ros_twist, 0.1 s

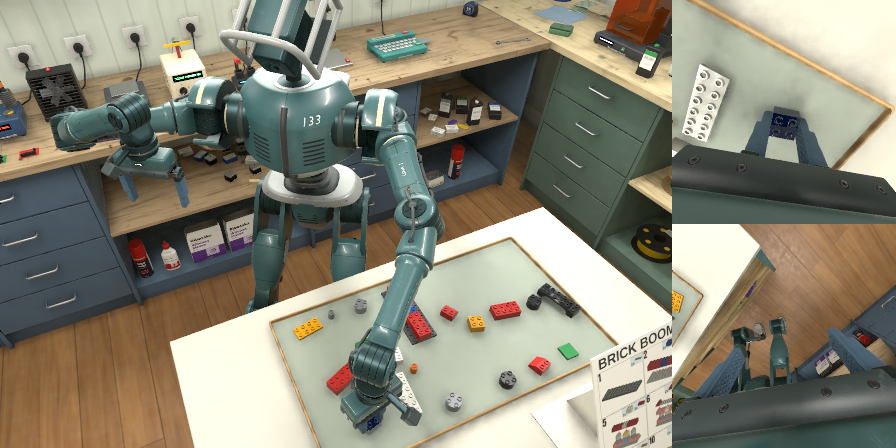R 345 -234 286, 0 0 -100, 0 -100 0, 110. L 631 276 21, 0 0 -100, 73 -69 0, 31. Base. Camera 1065 306 958, -71 -15 -68, -18 98 -2

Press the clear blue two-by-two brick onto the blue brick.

right_twist: {linear: {x: 0.000, y: 0.000, z: 0.000}, angular: {x: 0.00, y: 0.00, z: 0.00}}
right_gripper: {position: 0.110}
left_twist: {linear: {x: -0.032, y: 0.003, z: 0.060}, angular: {x: 0.00, y: 0.00, z: 0.00}}
left_gripper: {position: 0.021}
cmd_vel: {linear: {x: 0.000, y: 0.000}, angular: {z: 0.00}}
